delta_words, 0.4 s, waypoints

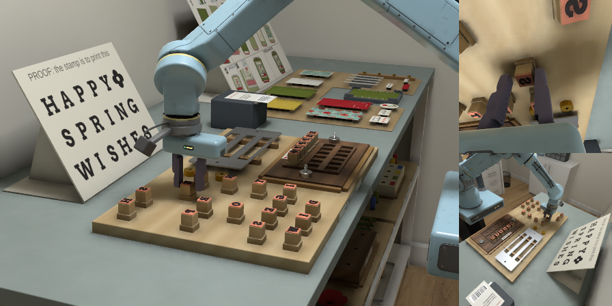R -76 413 1114, -1 100 1, -91 -1 41, 30. Camera 1287, 1 31 95, 100 -2 0

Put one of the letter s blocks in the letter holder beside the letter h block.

R right 2 down 7 near 1 tipaway 0 close 2
